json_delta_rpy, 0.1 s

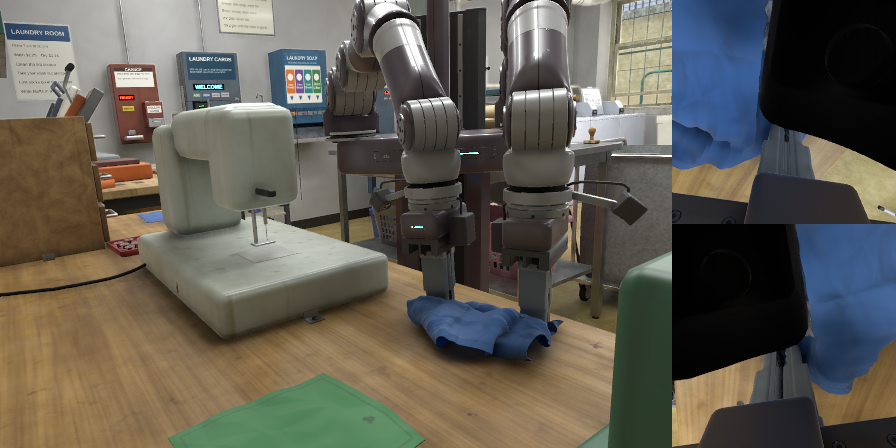R 556 41 794, 3 6 -100, 94 -35 0, 6. L 596 150 793, 1 1 -100, -94 34 -1, 2. Camera 1152 81 1029, -94 -28 -21, -27 96 -6

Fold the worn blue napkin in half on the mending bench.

{"right": {"rotation": {"roll": -0.1, "pitch": 0.0, "yaw": 0.0}, "grip": 0.03}, "left": {"grip": 0.05}}
